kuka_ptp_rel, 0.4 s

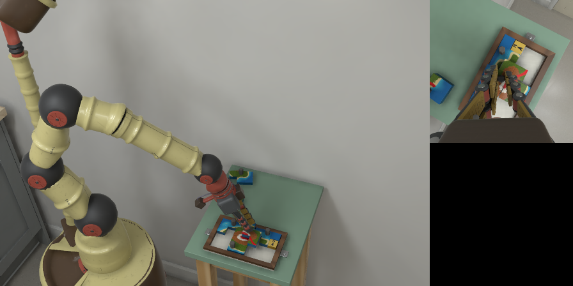R joints 25 -29 45 113 7 28 -14, 442 -176 75, 37 -11 -92, -30 -95 -1, 13. Torso joints 91. Camera -56 -1113 1313, 30 70 -65, 90 -44 -5

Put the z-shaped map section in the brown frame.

PTP_REL {A1 0.02, A2 0.41, A3 0.90, A4 0.22, A5 0.43, A6 -1.52, A7 -0.50}
GRIP(0.0)
